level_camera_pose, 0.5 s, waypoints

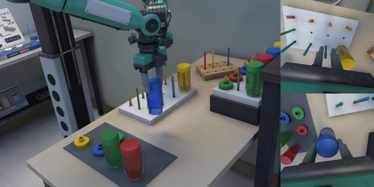R -5 431 884, 1 100 -1, 69 0 73, 55. L 36 461 1133, 0 100 0, 69 0 72, 20. Base. Camera 626, -5 46 89, 99 11 0
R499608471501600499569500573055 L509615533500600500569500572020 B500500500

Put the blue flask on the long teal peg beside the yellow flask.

R515592514501600499569500573045 L544616567500600500569500572020
